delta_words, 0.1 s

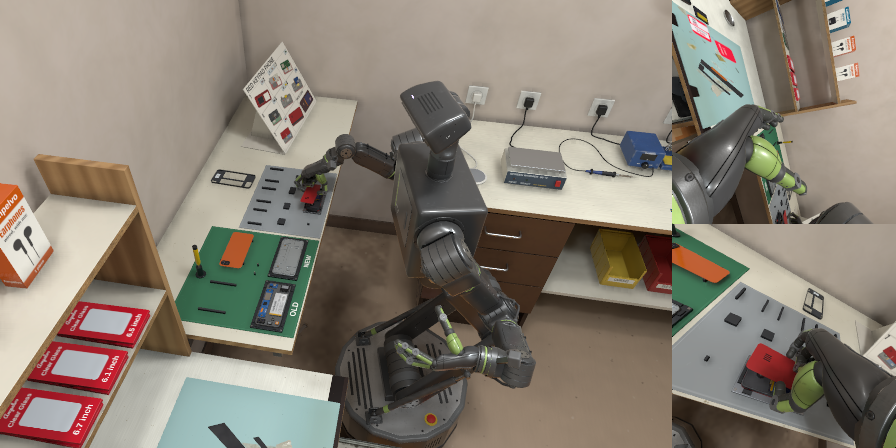R -64 1156 1329, -5 98 -19, -97 0 25, 25, tips 16 19 107, 16 75 108, 6 44 69, -10 41 61, -22 40 55. L 204 926 623, -63 -28 72, 77 -32 55, 96, tips 15 12 123, 21 -106 124, 4 -106 125, -13 -107 122, -28 -104 102. Base. Camera 1193, 1 70 71, 100 -2 0

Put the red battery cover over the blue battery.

R right 12 down 7 away 2 tipnear 1 ccw 4 close 15t500504499i501497500m500500500r500500500l500500500 L right 0 tipaway 0t500500500i500500500m500500500 B500500500
